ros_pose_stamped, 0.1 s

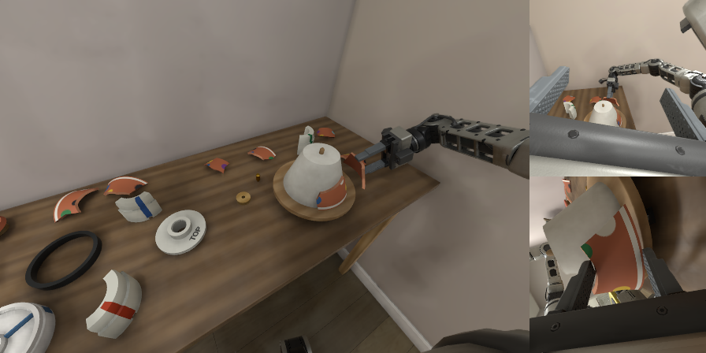R 466 -356 94, -3 90 -44, 2 -44 -90, 58. L 319 135 519, 18 -98 -7, -96 -16 -24, 110. Base. Head -10 44. Camera 121 -14 434, 71 -13 -69, -17 -98 0
right_pose: {position: {x: 0.4657, y: -0.3563, z: 0.0942}, orientation: {x: -0.847, y: -0.019, z: 0.008, w: 0.531}}
right_gripper: {position: 0.0583}
left_pose: {position: {x: 0.3195, y: 0.1346, z: 0.5189}, orientation: {x: 0.502, y: -0.531, z: 0.572, w: 0.371}}
left_gripper: {position: 0.1100}
base: {forward: 0.0000, left: 0.0000, turn_left: 0.000}
head: {pan: -0.175, tilt: 0.768}

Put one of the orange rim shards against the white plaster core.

right_pose: {position: {x: 0.4666, y: -0.3565, z: 0.0950}, orientation: {x: -0.849, y: -0.018, z: 0.008, w: 0.528}}
right_gripper: {position: 0.0541}
left_pose: {position: {x: 0.3194, y: 0.1348, z: 0.5188}, orientation: {x: 0.502, y: -0.531, z: 0.573, w: 0.371}}
head: {pan: -0.175, tilt: 0.767}
